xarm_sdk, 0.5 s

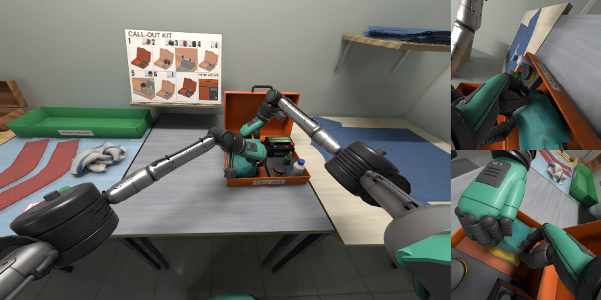R 595 -277 858, -17 -13 -98, 18 97 -16, 0, tips 16 36 125, 24 51 125, 7 51 125, -10 43 56, -22 42 51. L 515 -261 858, 32 -26 -91, 27 95 -18, 0, tips 16 -47 125, 23 -62 125, 3 -52 127, -10 -43 56, -22 -42 51. Base. Head -16 33. Camera 165 -25 1278, 71 -23 -66, -27 -96 4
right.set_servo_cartesian([595.0, -277.0, 858.1, -170.5, -8.0, 168.1])
right.set_gripper_position(0)
right.move_thumb(15.6, 36.0, 124.7)
right.move_index(24.1, 51.0, 125.5)
right.move_middle(6.7, 50.7, 124.9)
right.move_ring(-9.8, 42.6, 55.8)
right.move_little(-21.9, 41.8, 50.9)
left.set_servo_cartesian([514.6, -261.4, 857.7, -169.1, 21.7, 168.3])
left.set_gripper_position(0)
left.move_thumb(15.8, -46.9, 124.7)
left.move_index(23.2, -61.9, 124.8)
left.move_middle(3.0, -52.5, 127.3)
left.move_ring(-9.7, -43.2, 55.6)
left.move_little(-22.1, -41.7, 50.7)
base.move(0.0, 0.0, 0.0)
head.move(-16.0, 32.7)

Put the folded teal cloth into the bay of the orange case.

right.set_servo_cartesian([592.1, -291.0, 840.6, -166.6, -7.9, 168.0])
right.move_thumb(16.4, 55.2, 117.7)
right.move_index(21.2, 42.2, 122.3)
right.move_middle(5.6, 43.1, 121.0)
right.move_ring(-9.9, 42.4, 55.7)
right.move_little(-21.5, 41.8, 50.9)
left.set_servo_cartesian([511.3, -275.6, 840.1, -165.3, 21.9, 168.2])
left.move_thumb(17.2, -65.8, 117.4)
left.move_index(22.6, -57.0, 123.3)
left.move_middle(5.2, -40.0, 120.3)
left.move_ring(-9.8, -43.4, 55.5)
left.move_little(-21.7, -41.8, 50.7)
base.move(0.0, 0.1, 0.0)
head.move(-16.0, 32.6)
